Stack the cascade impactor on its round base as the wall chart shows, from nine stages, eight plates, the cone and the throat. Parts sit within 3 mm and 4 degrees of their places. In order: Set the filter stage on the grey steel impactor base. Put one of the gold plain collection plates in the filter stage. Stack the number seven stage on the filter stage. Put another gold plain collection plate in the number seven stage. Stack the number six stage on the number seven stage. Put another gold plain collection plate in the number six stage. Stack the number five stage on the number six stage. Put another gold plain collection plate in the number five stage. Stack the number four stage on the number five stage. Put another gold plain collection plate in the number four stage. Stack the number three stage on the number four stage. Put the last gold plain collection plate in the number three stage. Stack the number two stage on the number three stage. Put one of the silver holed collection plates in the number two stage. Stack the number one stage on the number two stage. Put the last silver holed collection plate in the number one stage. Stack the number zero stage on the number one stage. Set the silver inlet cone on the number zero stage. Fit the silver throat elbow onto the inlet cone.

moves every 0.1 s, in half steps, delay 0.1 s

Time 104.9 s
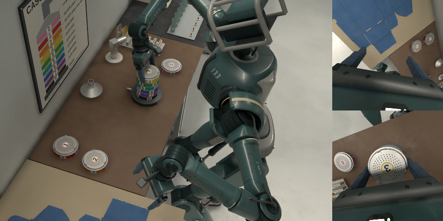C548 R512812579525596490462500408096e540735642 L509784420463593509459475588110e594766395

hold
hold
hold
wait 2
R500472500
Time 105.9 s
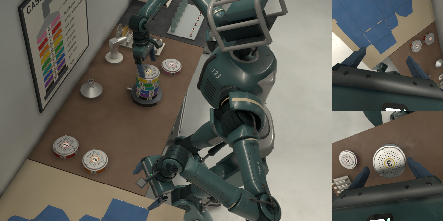C548 R511804583523597491462500407098e544733645 L509784420463593509459475588110e594766395

R466476605508498520500e563512543
R465480607509498522500e559518537
R465486607509498522500e555532536
R467492609510498520500e552540533
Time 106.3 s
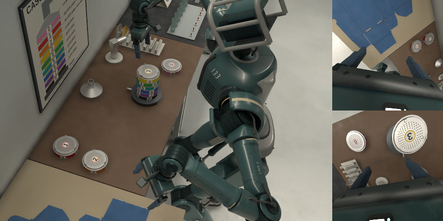C548 R504798605510599496463500407094e557736654 L509784420463592509459475588110e594766395

R467496609510498520500
R465502608509498522500
R465506608509496522500
R467514607509496522500
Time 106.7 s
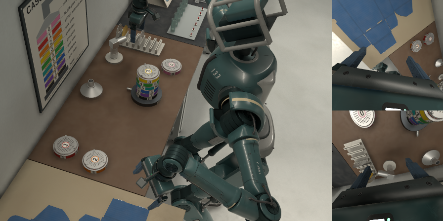C548 R497797629494600502465500406094e568744660 L509784420463593509459475588110e594766395

R465520607509498522500
R466528605507498522500
R467536601507498522500
R470548593507498523500
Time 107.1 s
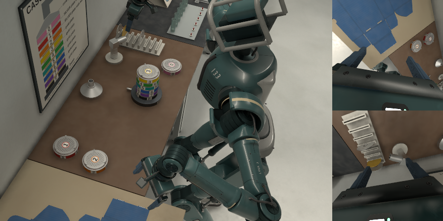C548 R490802652479598507467500406094e575750662 L509784420463593509459475588110e594766395

R472560581507498522500
R481566555507500517500
R489562526504500512500
R495538509
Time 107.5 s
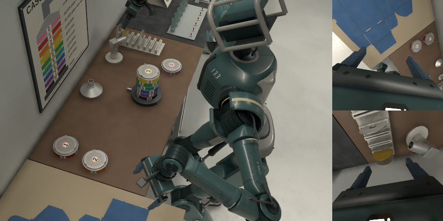C548 R485814669465593512468500405094e579754663 L509784420463593509459475588110e594766395

R499514502
hold
hold
R497520509
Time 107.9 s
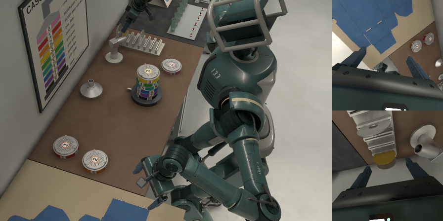C548 R485819670463592513468500405094e579755663 L509784420463593509459475588110e594766395

R492542518
R494564517
R497570508500500500496
R499554502
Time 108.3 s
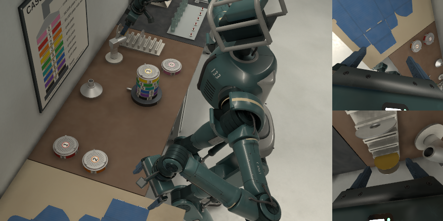C548 R484827673463592513468500405094e576755663 L509784420463593509459475588110e594766395

R498530499
R500510500
hold
R500500500499500502482
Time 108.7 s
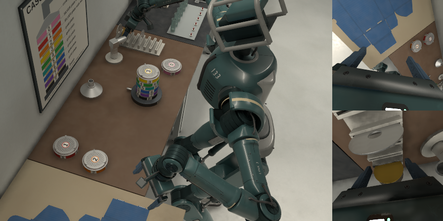C548 R484835674463592513468500405090e573756662 L509784420463593509459475588110e594766395

hold
hold
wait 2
R500502500500500500493
R500502500500500500504
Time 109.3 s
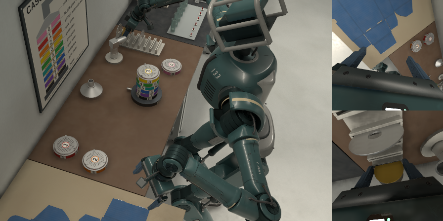C548 R484835674462592513468500405078e574756662 L509784420463593509459475588110e594766395

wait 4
R500488500
R500472500
R500452500
R501436496501500498500
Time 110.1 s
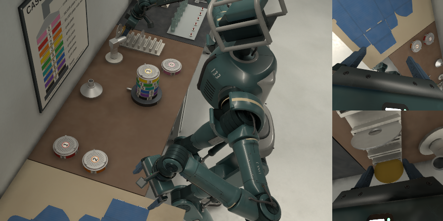C548 R484831674462592512468500405078e575756663 L509784420463593509459475588110e594766395

R505428480498504489500
R512430464493510478500
R514442452490514473500
R517456451487516470500
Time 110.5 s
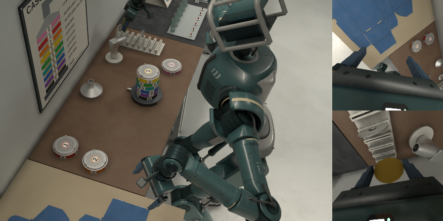C548 R486816668472595511463500407078e576754663 L509784420463593509459475588110e594766395

R516466448486516468500
R517470445486516468500
R518472443483516469500
R520476443483518469500
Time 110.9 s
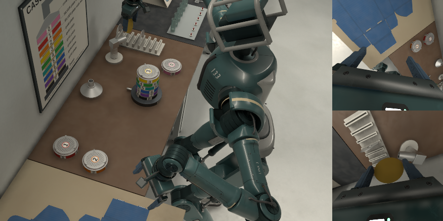C548 R489809657496600502452500412078e567750660 L509784420463593509459475588110e594766395

R520480443483518471500e459480484
R518480443481516470500
R518480443480516472500
R518484441480516472500
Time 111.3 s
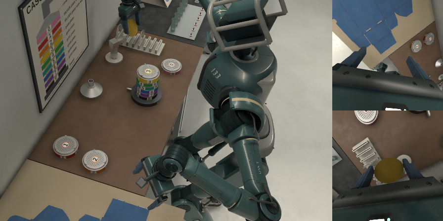C548 R493804644517598488442500419078e559746657 L509784420463593509459475588110e594766395

R518484441478516473500
R518486441478516473500
R518488441477516475500
R518488441477516475500
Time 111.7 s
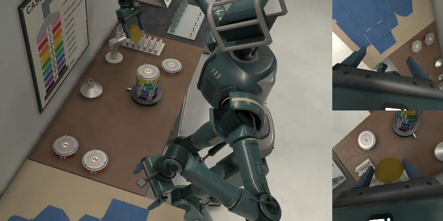C548 R497800631533589469432500427078e553746655 L509784420463593509459475588110e594766395

R518490441474518476500
R518492441474518476500e492508497
R518492441474516476500e494508498
R516492440474516478500e502508501
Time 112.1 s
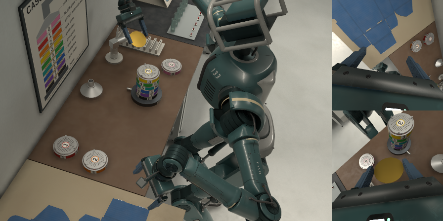C548 R501798618543575449423500436078e551748654 L509784420463593509459475588110e594766395

R516494440473516480500
R518496441471518479500
R518500441470518481500
R518502443472516482500
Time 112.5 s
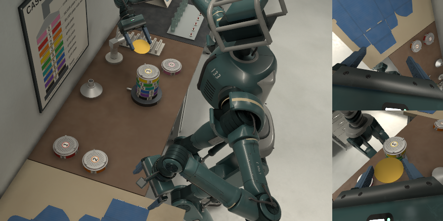C548 R504797605545555430416500446078e551751654 L509784420463593509459475588110e594766395

R517504445475512485500
R515504450482510490500
R510502470491506495500
hold
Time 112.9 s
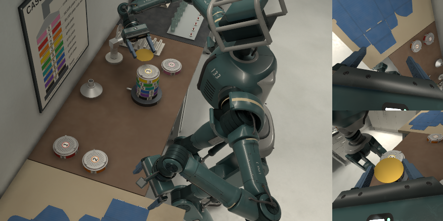C548 R508798594543539419412501453078e553755655 L509784420463593509459475588110e594766395

hold
hold
R509502469
R517506438499500502500e498498499
R521510433e493496495
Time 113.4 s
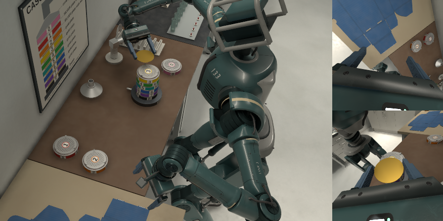C548 R508798591543539419411500453078e554755656 L509784420463593509459475588110e594766395

R518514447
R510516465
R505516480
R503518491
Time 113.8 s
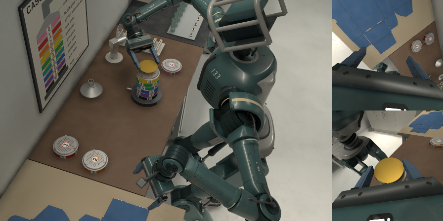C548 R512801579543539418411500453078e552755655 L509784420463593509459475588110e594766395

R501516496
R500514500
R499510502
hold
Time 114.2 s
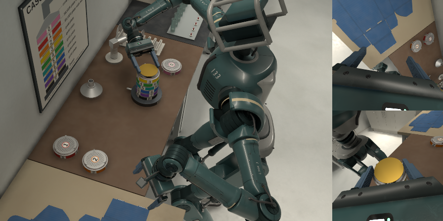C548 R512805578543539418411500454078e551757654 L509784420463593509459475588110e594766395

hold
R500502500500500500516
hold
hold
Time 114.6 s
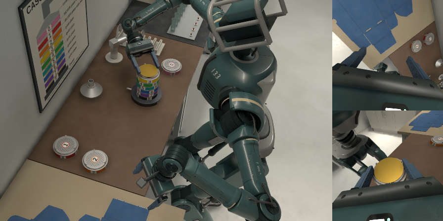C548 R512805578543539418411500454079e551757654 L509784420463593509459475588110e594766395

hold
hold
hold
R500484500
R498470495500500500516
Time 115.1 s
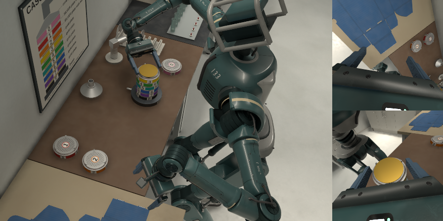C548 R512805578543539418411499454094e551757654 L509784420463593509459475588110e594766395

R483468469502504501500
R468478438504510501500e467486480
R458490418506518502500e462486476
R454498408509524503500e457484470
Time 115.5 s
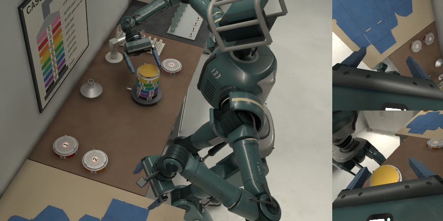C548 R509800572540541418410500457110e548755653 L509784420463593509459475588110e594766395

R452504405511526504500
R452510405511528504500
R450514406511528504500
R452518407511528504500e448480448
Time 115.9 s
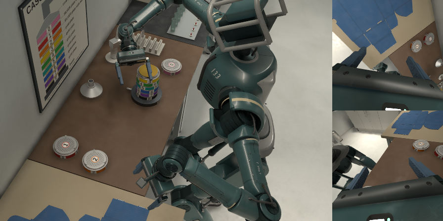C548 R498800552524548415404500473110e539752646 L509784420463593509459475588110e594766395

R452520407511530504500e448476442
R453524410512530502500e446476430
R452528412511528499500e446476422
R452532412511528499500e448470410
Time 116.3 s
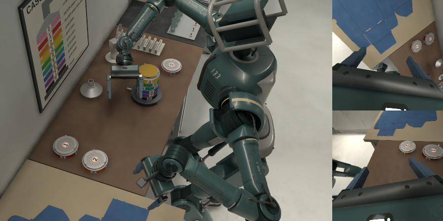C548 R488805532505556417400500494110e527747633 L509784420463593509459475588110e594766395

R452536412513528500500e452470399
R453538414513528500500e459474393
R455542417513528500500e466478385
R456548419513528500500e474482374
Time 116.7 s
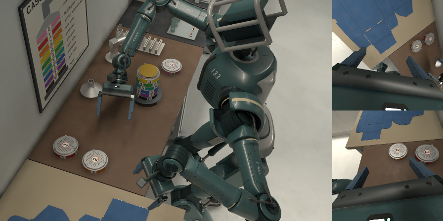C548 R478812513490562423401501513110e517742612 L509784420463593509458475588110e594766395

R457554422511528498500e482492369
R458556426511526498500e492502370
R464552439509520499500e499516394
R473544455504512499500e501524422
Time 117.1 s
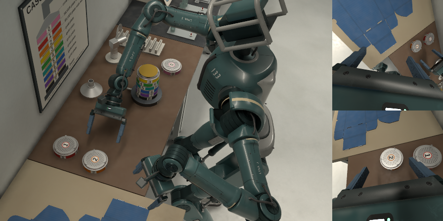C548 R469823496477569431405500532110e513740585 L509784420463593509459475588110e594766395

R485526476503506499500e502518458
R494508492
hold
hold
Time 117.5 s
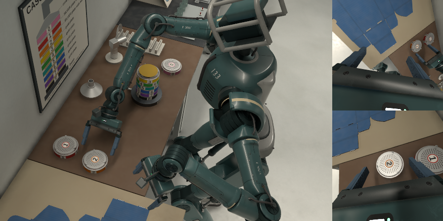C548 R465828489474571435407500537110e513744575 L509784420463593509459475588110e594766395

hold
hold
R491522484
R485542469499502502500
R490556473
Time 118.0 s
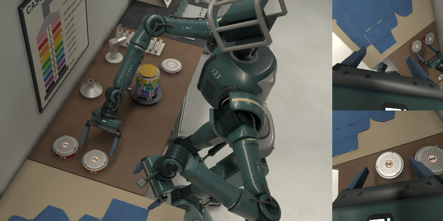C548 R465829489473571435407500538110e513746574 L509784420463593509459475588110e594766395

R493556489
R499544497
R500526500
R500510500
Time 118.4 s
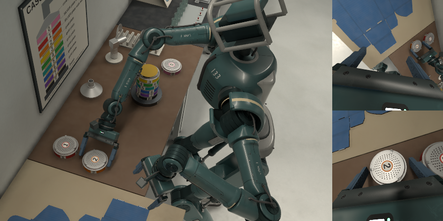C548 R463841485473571435408500538110e513758569 L509784420463593509459475588110e594766395

R500504500
hold
R500500500500500500478
R500500500
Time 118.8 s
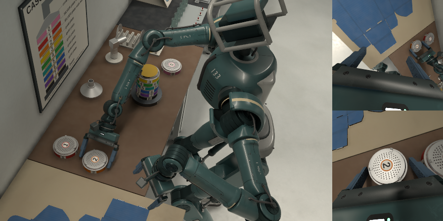C548 R463843485473571435408500538110e513759569 L509784420463593509459475588110e594766395

hold
hold
hold
hold
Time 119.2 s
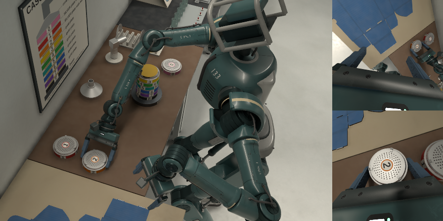C548 R463843485473571435408500538097e513759569 L509784420463593509459475588110e594766395

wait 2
R500490500
R501474503500498500500
R504446512500492500500
R509424524500486500500
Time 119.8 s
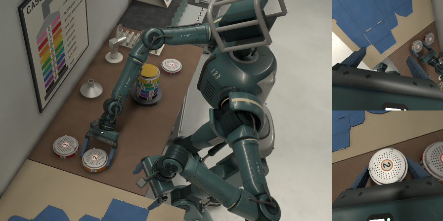C548 R463839485473571434407500537097e513757570 L509784420463593509459475588110e594766395

R514416539500476500500
R520420551500466500500
R523428563500462500500
R525436570500462500500
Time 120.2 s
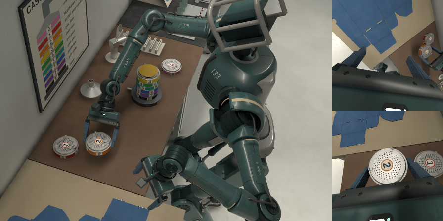C548 R467822494487571431402499518097e512746583 L509784420463593509459475588110e594766395

R530444574500462500500e507484577
R530448578498462499500e511484572
R531452581499460497500e513490566
R531458583501460498500
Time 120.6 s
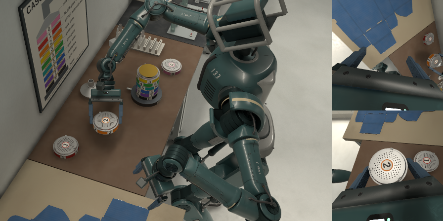C548 R473811511506571430400499491097e514742600 L509784420463593509459475588110e594766395

R532462585500462500500
R534466586500462500500
R533470588500460500500
R533474590501460498500
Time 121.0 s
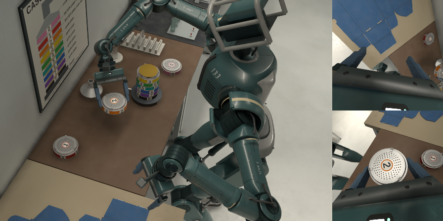C548 R480803529526571435407499463097e517741612 L509784420463593509459475588110e594766395

R533476590501462498500e517494536
R534480590500462500500e517490531
R536484593500460500500e519494532
R536488593501460498500e519500532
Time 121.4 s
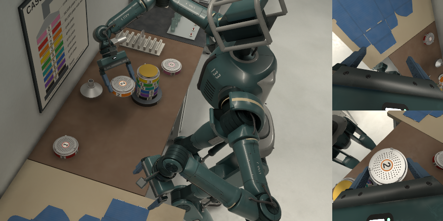C548 R488798548543571445421499438097e521740621 L509784420463593509459475588110e594766395

R533494594501462498500e516502529
R534498592501464498500e516498527
R531502583501470498500
R525506568500478500500
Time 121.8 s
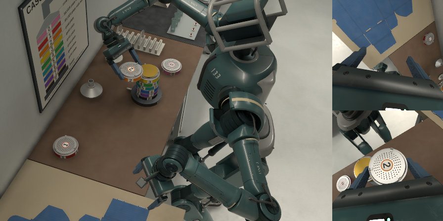C548 R495797567557571459441500419097e525739627 L509784420463593509459475588110e594766395

R515506541
hold
R501500503
hold
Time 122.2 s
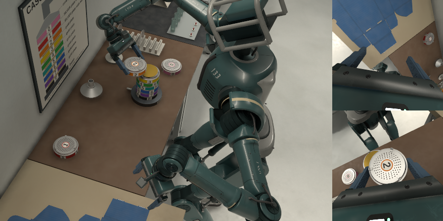C548 R498798574559571462446500416097e528740632 L509784420463593509459475588110e594766395

R504500501
R528500510
R555502519
R562506522499500497500
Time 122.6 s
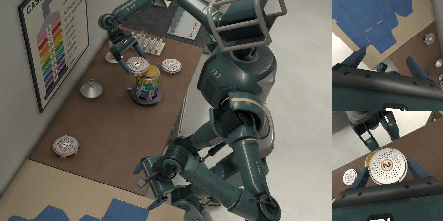C548 R502798576559571463446500416097e530740634 L509784420463593509459475588110e594766395

R552510516e531498532
R535516510
R519518507
R509522505
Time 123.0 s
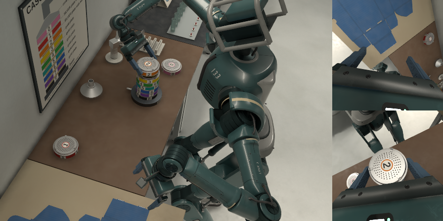C548 R512801579560571462446500416097e537740641 L509784420463593509459475588110e594766395

R502522501
R500520500
R500514500
R500508500
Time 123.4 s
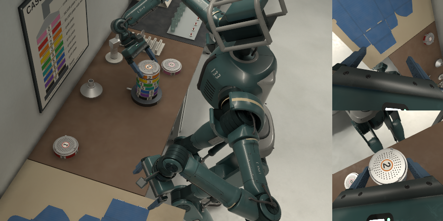C548 R512805579560570462446501416097e536742642 L509784420463593509459475588110e594766395

hold
hold
R500500500500500500513
hold
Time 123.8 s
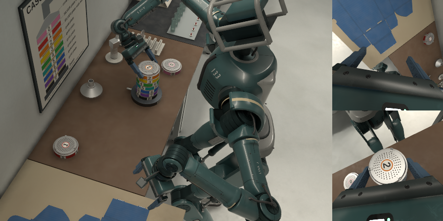C548 R512806579560570462446500416098e536743642 L509784420463593509459475588110e594766395

hold
hold
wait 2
R500472500
R498444506501500503484
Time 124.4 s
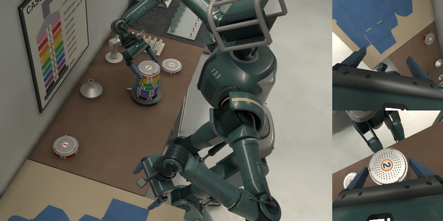C548 R512806579560570462446500416110e536743642 L509784420463593509459475588110e594766395

R497442533506498508500e527468514
R495456564509496516500e540470524
R493478580513494524500e548482532
R494496585516492529500e551494535
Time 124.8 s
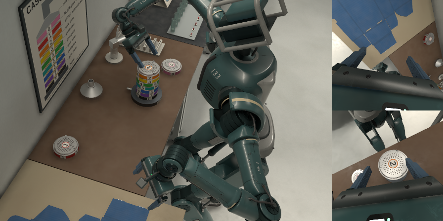C548 R512795586556575466447500415094e542737645 L509784420463593509459475588110e594766395

R495506583517492529500e552498533
R493510582517492529500
R491516581517492531500
R491518581517492531500
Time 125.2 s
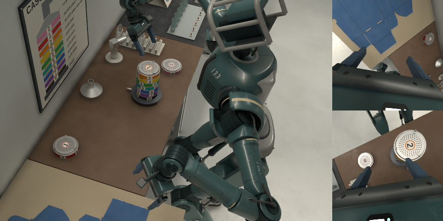C548 R511796604540589478452500412094e554737652 L509784420463593509459475588110e594766395

R493520582517494531500
R493522582517494531500
R492524580514492532500
R492526580514492532500
